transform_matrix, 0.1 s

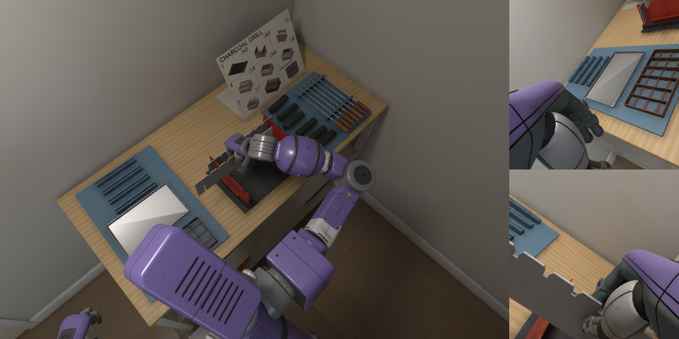R 453 -333 229, 4 0 -100, 100 -3 4, 0, tips 15 39 124, 23 52 125, 6 52 125, -10 42 56. L 320 290 253, 0 0 -100, -82 58 0, 30, tips 15 -24 124, 23 -69 126, 6 -70 125, -10 -40 66. Base. Camera 21 18 1222, 32 -33 -89, -70 -71 1
right matrix: 0.032 0.999 0.040 0.453 0.999 -0.033 0.001 -0.333 0.002 0.039 -0.999 0.229; gripper: 0.000; thumb: 0.015 0.039 0.124; index: 0.023 0.052 0.125; middle: 0.006 0.052 0.125; ring: -0.010 0.042 0.056
left matrix: -0.579 -0.815 0.000 0.320 -0.815 0.579 -0.001 0.290 0.001 0.000 -1.000 0.253; gripper: 0.030; thumb: 0.015 -0.024 0.124; index: 0.023 -0.069 0.126; middle: 0.006 -0.070 0.125; ring: -0.010 -0.040 0.066
base: 0.000 0.000 0.000

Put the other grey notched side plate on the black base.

right matrix: 0.034 0.999 0.037 0.419 0.999 -0.034 0.000 -0.379 0.002 0.037 -0.999 0.231; thumb: 0.017 0.060 0.115; index: 0.020 0.039 0.120; middle: 0.005 0.041 0.119
left matrix: -0.579 -0.815 0.000 0.319 -0.815 0.579 0.000 0.291 0.000 0.000 -1.000 0.253; middle: 0.007 -0.069 0.126; ring: -0.010 -0.041 0.065
